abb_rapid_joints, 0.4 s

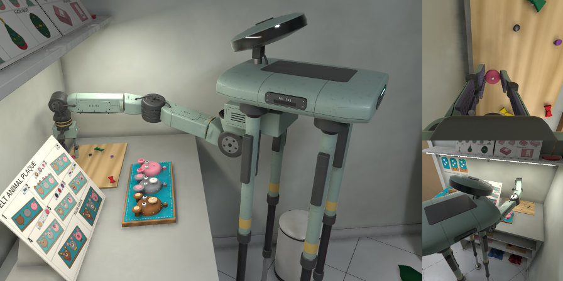R joints -4 103 -98 41 -83 95 -85, 873 266 73, 9 -10 -99, -77 -63 0, 30. Torso joints 601. Base. Camera -307 1060 752, 47 -77 -43, -85 -52 1
MoveAbsJ [-4.4,103.2,-97.9,40.7,-82.9,95.4,-85.2], vmax, fine, tool0;
g_MoveTo 30.3;
Set_torso [601.3];
Set_base [0.0,0.0,0.0];

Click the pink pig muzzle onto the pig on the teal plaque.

MoveAbsJ [6.7,108.6,-94.5,61.3,-77.8,99.1,-57.8], vmax, fine, tool0;
g_MoveTo 21.1;
Set_base [0.0,0.1,0.0];
